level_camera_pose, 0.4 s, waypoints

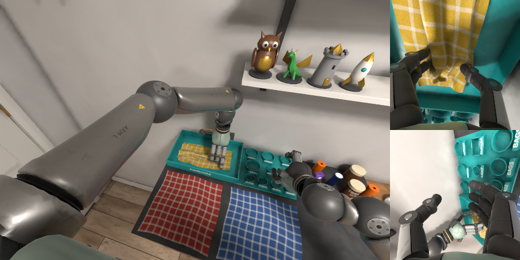R 317 500 344, 17 57 80, -29 81 -51, 49, tips 0 -34 145, 23 33 147, 0 33 147, -23 33 147. L 111 627 505, -1 100 -3, 24 3 97, 54, tips 0 18 145, 23 -54 147, 0 -53 146, -23 -80 144. Base. Camera 651, 0 69 72, 100 0 0
R579625336517557580471581449049t500500500i500500500m500500500r500500500 L528657376499600497524503597054t500500500i500500500m500500500r500500500 B500500500

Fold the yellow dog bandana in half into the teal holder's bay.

L528657376499600497524503597060t500504499
